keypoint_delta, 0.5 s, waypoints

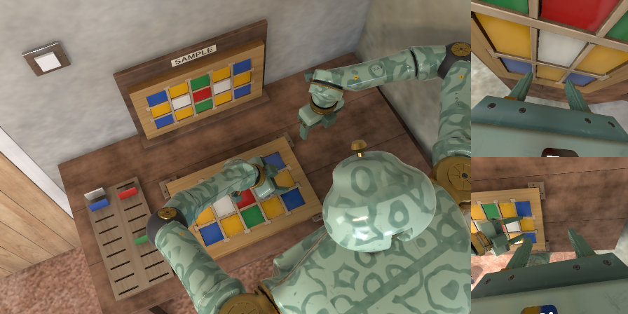R 195 1159 624, -1 100 0, 84 1 54, 72. L 101 1332 543, 56 79 24, -39 0 92, 64. Base. Camera 1384, -2 91 42, 100 2 0

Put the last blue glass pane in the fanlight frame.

R500500500 L426429483481510505442540480 B500500500
